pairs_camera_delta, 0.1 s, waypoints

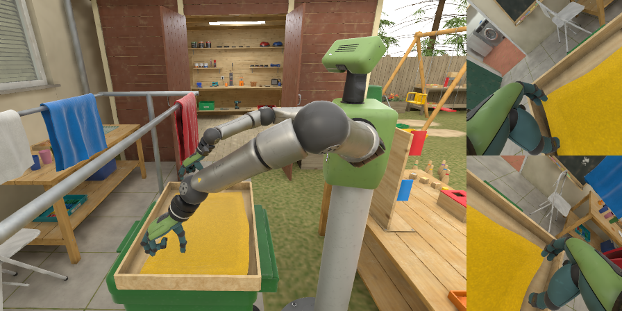R -179 112 1101, 8 93 36, -100 7 5, 69, tips 14 5 124, 24 89 125, 6 89 125, -10 41 66, -22 39 60. L -186 266 696, 7 93 36, 100 -6 -5, 69, tips 15 -5 124, 24 -89 125, 6 -89 125, -10 -40 66, -21 -39 60. Camera 1473, -1 -93 -36

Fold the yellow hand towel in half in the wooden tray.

R: position x=+41 y=+1 z=-3 rotation rx=-0.2 ry=-1.1 rz=+1.9 grip=+2 thumb thumb_x=+0 thumb_y=-1 thumb_z=+0 index index_x=+0 index_y=+1 index_z=+0 middle middle_x=+0 middle_y=+1 middle_z=+0 ring ring_x=+0 ring_y=+0 ring_z=-1 little little_x=+0 little_y=+0 little_z=+0 | L: position x=+41 y=+0 z=+2 rotation rx=+0.1 ry=-0.8 rz=+2.1 grip=+2 thumb thumb_x=+0 thumb_y=+1 thumb_z=+0 index index_x=+0 index_y=-1 index_z=+0 middle middle_x=+0 middle_y=-1 middle_z=+0 ring ring_x=+0 ring_y=+0 ring_z=+0 little little_x=+0 little_y=+0 little_z=+0
